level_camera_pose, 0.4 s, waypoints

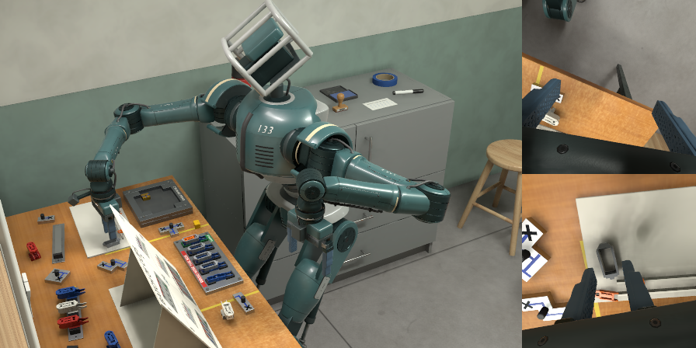R -474 1091 1556, 1 100 0, -54 0 84, 32. L 94 964 1248, 0 100 0, 62 0 -78, 110. Base. Camera 1942, -1 50 86, 100 2 0
R382773639501600500446500584032 L524741562500600500562500422110 B500500500

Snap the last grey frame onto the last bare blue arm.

R381780639501600499446501584032
